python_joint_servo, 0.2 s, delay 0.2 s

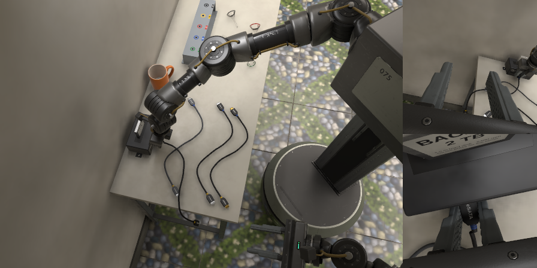R joints 72 29 -93 40 -63 -13 146, 661 -430 34, 16 -17 -97, -71 -71 1, 21. L joints 46 22 -19 117 -71 -37 83, 610 86 374, 68 -66 -32, -69 -73 2, 44. Torso joints 812. Camera 746 110 1203, -19 -37 -91, -85 52 -3
right.servo_j([1.257, 0.501, -1.618, 0.699, -1.105, -0.229, 2.540])
right.gripper.move(0.021)
left.servo_j([0.808, 0.379, -0.333, 2.038, -1.233, -0.653, 1.451])
left.gripper.move(0.044)
torso.move(0.812)

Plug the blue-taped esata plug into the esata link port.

right.servo_j([1.254, 0.523, -1.608, 0.762, -1.100, -0.272, 2.576])
right.gripper.move(0.000)
left.servo_j([0.808, 0.379, -0.333, 2.038, -1.233, -0.652, 1.450])
